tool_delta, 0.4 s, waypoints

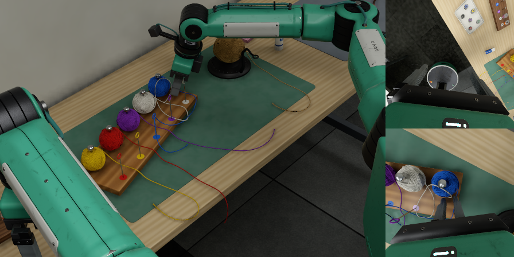R -94 920 1218, -28 96 5, 16 0 99, 18. L -247 653 534, 0 100 0, 1 0 100, 110. Camera 1763, -4 66 75, 100 5 0

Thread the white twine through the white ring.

R499501500500500500500 L500500500500500500500
